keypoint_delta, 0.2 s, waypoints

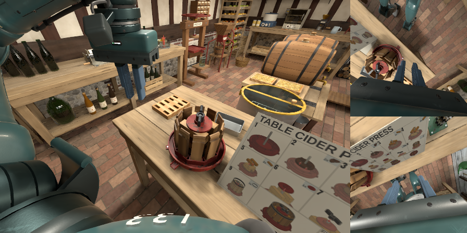R 347 161 31, 1 100 -1, 56 -1 -83, 52. L -90 158 271, 0 100 -1, -97 1 23, 18. Base. Head 29 40. Camera 530, 0 64 76, 100 0 0

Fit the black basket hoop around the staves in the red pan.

R500500501499499499500499500 L500500499501500503501500503 B497461528 E499500
